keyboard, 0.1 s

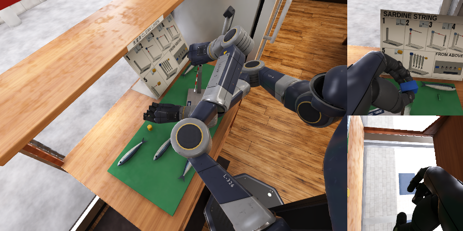R -148 557 403, -65 40 64, -75 -43 -49, 26, tips 16 19 107, 16 75 108, 7 43 74, -10 40 66, -21 39 60. L 63 439 590, 11 77 63, 98 0 -18, 12, tips 15 -32 124, 24 -59 125, 6 -59 125, -10 -43 56, -22 -42 51. Base. Camera 695, -9 83 56, 99 10 0

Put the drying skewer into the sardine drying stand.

R> a10 f10 s6 k4 e3 l2 L> w1 x12
